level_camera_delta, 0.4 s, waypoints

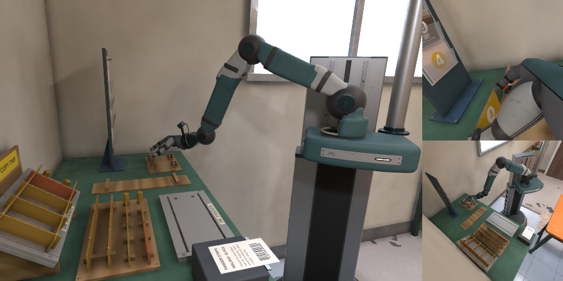R -228 333 1100, -84 48 -26, -29 0 96, 51, tips 15 1 125, 15 90 126, 6 44 66. Base. Camera 412, 1 25 97, 100 -2 0

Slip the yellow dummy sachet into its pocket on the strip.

R456432527495506520485t500506501i500494500m500500499 B500500500
